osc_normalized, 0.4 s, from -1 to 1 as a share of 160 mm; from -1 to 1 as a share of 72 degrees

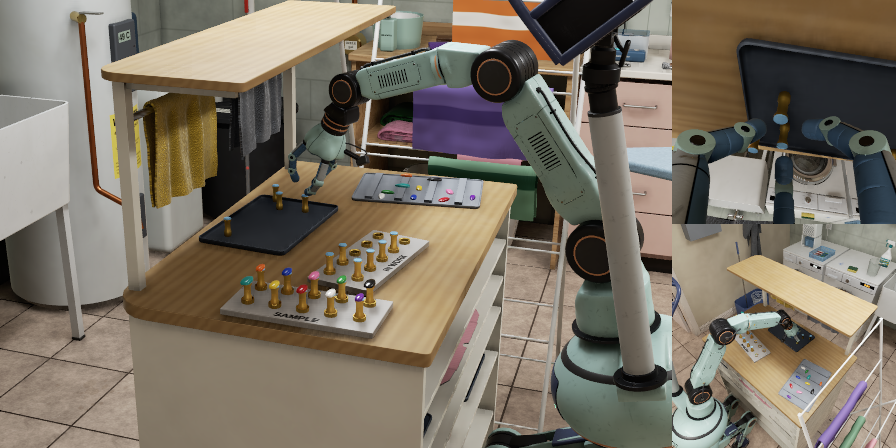R 623 -153 928, 43 -10 -90, 43 89 11, 37, tips 0 -27 147, 23 14 147, -23 13 147. Base. Camera -60 1735 1600, 29 -89 -36, -95 -31 0

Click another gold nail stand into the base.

[0.017, -0.022, -0.006, 0.000, 0.000, 0.000, 0.47, 0.000, 0.000, 0.000, 0.000, 0.000, 0.000, 0.000, 0.000, 0.000, 0.000, 0.000, 0.000]
